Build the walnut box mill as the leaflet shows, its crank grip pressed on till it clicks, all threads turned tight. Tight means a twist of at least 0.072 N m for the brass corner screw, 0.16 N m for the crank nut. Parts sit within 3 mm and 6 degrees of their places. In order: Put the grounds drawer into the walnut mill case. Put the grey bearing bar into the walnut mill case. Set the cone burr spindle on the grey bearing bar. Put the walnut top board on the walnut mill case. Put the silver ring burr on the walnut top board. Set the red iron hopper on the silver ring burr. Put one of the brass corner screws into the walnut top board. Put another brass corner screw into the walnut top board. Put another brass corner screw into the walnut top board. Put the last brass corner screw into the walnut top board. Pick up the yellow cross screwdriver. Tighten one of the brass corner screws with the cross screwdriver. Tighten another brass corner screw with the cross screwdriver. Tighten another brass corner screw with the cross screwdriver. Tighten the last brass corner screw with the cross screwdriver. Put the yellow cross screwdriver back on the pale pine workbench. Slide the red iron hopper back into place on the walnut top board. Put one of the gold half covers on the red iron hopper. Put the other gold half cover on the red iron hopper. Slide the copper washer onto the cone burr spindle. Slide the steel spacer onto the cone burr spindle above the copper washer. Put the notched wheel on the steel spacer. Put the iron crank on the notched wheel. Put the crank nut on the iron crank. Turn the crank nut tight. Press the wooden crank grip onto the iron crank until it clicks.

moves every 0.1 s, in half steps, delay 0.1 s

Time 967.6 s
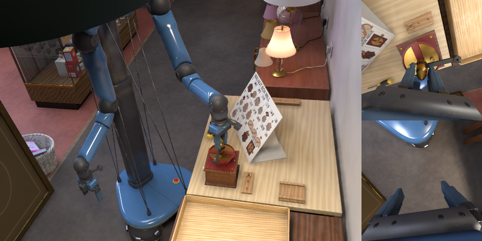C538 R351854564500600500584500446094e386750619 L519777557501600500438501421033e486723630

L500498500500388500500
L500498500499384502500
L500500500500384500500
L500500500500384500500
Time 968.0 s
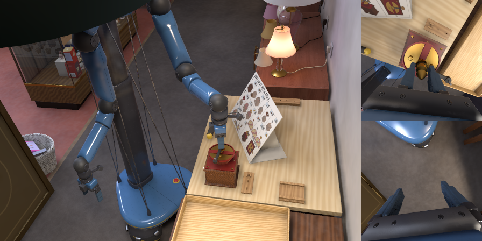C538 R351854564500600500584500446094e386750619 L519777557501600500518500402033e486723630

L498498499498382499500
L499498502498382499500
L499498502499382502500
L500500500499382502500
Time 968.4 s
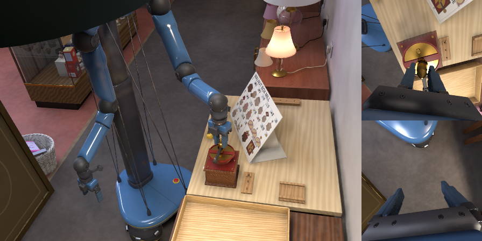C538 R351854564500600500584500446094e386750619 L519776557501600500588499452033e486723630

L500500500500382500500
L500500500500384500500
L500498500498384499500
L500498500498382499500
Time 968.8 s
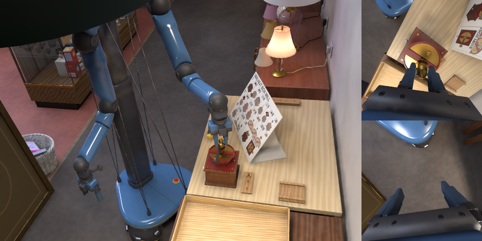C538 R351854564500600500584500446094e386750619 L519776557501600500592499538033e486723630

L499498502499382502500
L499498502499382502500
L500500500500382500500
L500500500498384499500
